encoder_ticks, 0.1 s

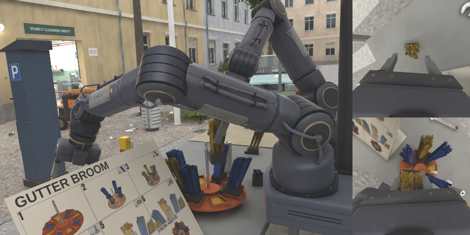R joints -42 39 30 108 -56 60 58, 307 129 259, 39 6 -92, 66 -71 24, 44. L joints 41 53 49 74 -78 59 -11, 631 403 166, 34 18 -92, -48 -81 -34, 75. Torso joints 571. Base. Camera -47 905 473, 52 -84 -18, -85 -52 -6
1566,2490,2391,3282,1407,2728,2708,44,2519,2647,2609,2886,1159,2722,1925,75,571,0,0,2048

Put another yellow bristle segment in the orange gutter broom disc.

1556,2566,2339,3334,1302,2629,2804,26,2520,2645,2609,2886,1160,2722,1925,75,570,0,0,2048
